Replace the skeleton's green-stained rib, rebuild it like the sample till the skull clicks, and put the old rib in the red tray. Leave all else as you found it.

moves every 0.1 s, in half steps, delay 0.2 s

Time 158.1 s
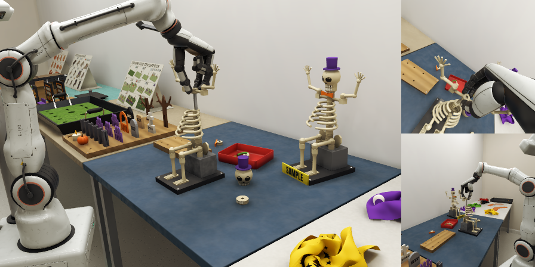C518 R490558554500600501580499560014t522549676i533584677m509585677r486560580l469560573e371528512

R499538499
R499550499
R499550499
R499538499
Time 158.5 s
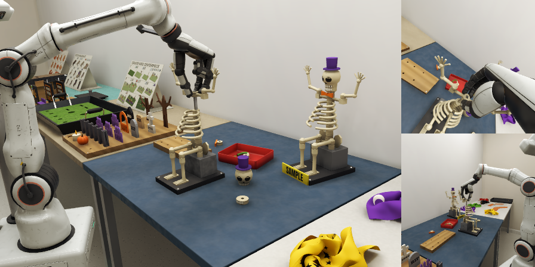C518 R490565554500600501580500560014t522549676i533584677m509585677r486560580l469560573e369528511

R497526497t500516495r500501499
R499512499
R499504499
hold
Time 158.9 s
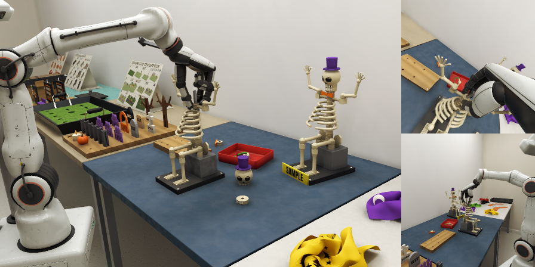C518 R490572554500600501580499560014t521549676i533584677m509585677r486561579l469560573e367528511

hold
R499498499t500512496i499494498m500493497
R499496499497500500500t500504499i500498499m500498499
Rt500499500i500501500m500501500
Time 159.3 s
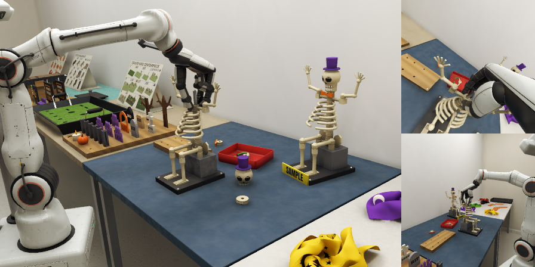C518 R490572554500600501580499560014t521549676i533584677m509585677r486561579l469560572e367528511

Rt500499500i500501500m500501500
R500498500t500498500i500502500m500501500
R500496500t500498500i500502500m500502500
R500478500t500494500i500506500m500506500r500499502l500499502
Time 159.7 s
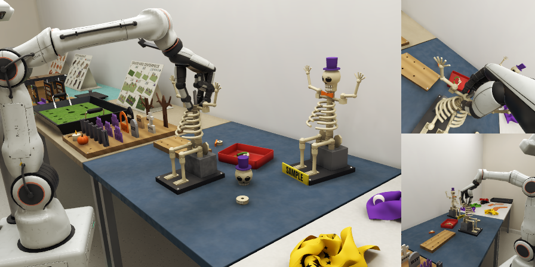C518 R490571554500600500580500560018t521547676i534586678m509587678r486561579l469560572e367528511

R499458499t500490500i500510500m500511500r500496504l500500504
R499440499t500491500i500509500r500497509l500498505
R500430500t500494500r500499506l501497508
R503418511500504500500r500500504
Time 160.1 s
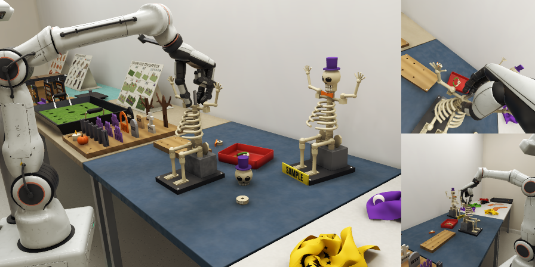C518 R490564554500600500580500560037t521538676i534595677m509596678r486557584l468559576e369528512

R507418525500510500500i500501500r500500503l501499503
R513436553500516500500r500500503l501500502
R519464580500520500500r500500503l501500502
R522496594500522500500r500500503
